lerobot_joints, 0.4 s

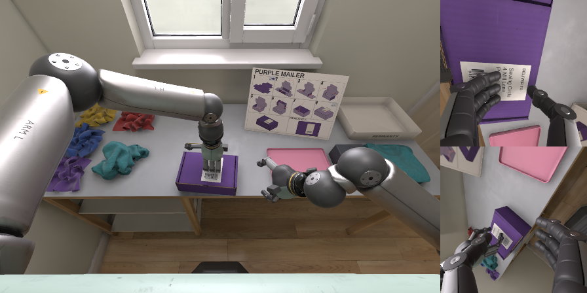R joints 23 50 -33 144 -83 -50 -60, 422 -151 937, 55 28 -79, -70 -36 -62, 75, tips 0 -47 145, 23 45 147, 0 45 147, -23 45 147. L joints 94 10 -118 90 -61 -5 -15, 543 24 854, 16 -1 -99, 98 -9 16, 44, tips 0 32 145, 23 -30 146, 0 -30 146, -23 -30 146. Torso joints 760. Base. Head 0 52. Camera 126 -1 1480, 61 0 -79, 0 -100 0
{"right_j1.pos": 22.7, "right_j2.pos": 50.2, "right_j3.pos": -33.2, "right_j4.pos": 144.2, "right_j5.pos": -83.2, "right_j6.pos": -49.6, "right_j7.pos": -59.7, "right_grip.pos": 59, "right_thumb_x.pos": 0.0, "right_thumb_y.pos": -47.0, "right_thumb_z.pos": 145.2, "right_index_x.pos": 23.0, "right_index_y.pos": 45.4, "right_index_z.pos": 146.8, "right_middle_x.pos": 0.0, "right_middle_y.pos": 45.5, "right_middle_z.pos": 147.0, "right_ring_x.pos": -23.0, "right_ring_y.pos": 45.0, "right_ring_z.pos": 146.7, "left_j1.pos": 94.3, "left_j2.pos": 10.0, "left_j3.pos": -117.7, "left_j4.pos": 90.4, "left_j5.pos": -60.8, "left_j6.pos": -5.1, "left_j7.pos": -15.1, "left_grip.pos": 35, "left_thumb_x.pos": 0.0, "left_thumb_y.pos": 31.9, "left_thumb_z.pos": 145.1, "left_index_x.pos": 23.0, "left_index_y.pos": -29.6, "left_index_z.pos": 146.3, "left_middle_x.pos": 0.0, "left_middle_y.pos": -29.8, "left_middle_z.pos": 146.2, "left_ring_x.pos": -23.0, "left_ring_y.pos": -29.6, "left_ring_z.pos": 146.1, "t1.pos": 760.5, "forward.pos": 0.0, "left.pos": 0.0, "turn_left.pos": 0.0, "pan.pos": -0.1, "tilt.pos": 52.0}

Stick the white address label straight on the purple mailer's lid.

{"right_j1.pos": 22.8, "right_j2.pos": 50.3, "right_j3.pos": -33.3, "right_j4.pos": 144.5, "right_j5.pos": -83.5, "right_j6.pos": -49.6, "right_j7.pos": -59.1, "right_grip.pos": 60, "right_thumb_x.pos": 0.0, "right_thumb_y.pos": -47.4, "right_thumb_z.pos": 145.2, "right_index_x.pos": 23.0, "right_index_y.pos": 45.8, "right_index_z.pos": 146.8, "right_middle_x.pos": 0.0, "right_middle_y.pos": 45.8, "right_middle_z.pos": 147.0, "right_ring_x.pos": -23.0, "right_ring_y.pos": 45.9, "right_ring_z.pos": 146.6, "left_j1.pos": 95.4, "left_j2.pos": 11.1, "left_j3.pos": -116.8, "left_j4.pos": 94.6, "left_j5.pos": -62.0, "left_j6.pos": -6.8, "left_j7.pos": -12.4, "left_grip.pos": 37, "left_thumb_x.pos": 0.0, "left_thumb_y.pos": 32.7, "left_thumb_z.pos": 145.3, "left_index_x.pos": 23.0, "left_index_y.pos": -32.7, "left_index_z.pos": 147.3, "left_middle_x.pos": 0.0, "left_middle_y.pos": -32.0, "left_middle_z.pos": 147.2, "left_ring_x.pos": -23.0, "left_ring_y.pos": -32.9, "left_ring_z.pos": 147.2, "t1.pos": 760.0, "forward.pos": 0.0, "left.pos": 0.0, "turn_left.pos": 0.0, "pan.pos": -0.2, "tilt.pos": 51.9}
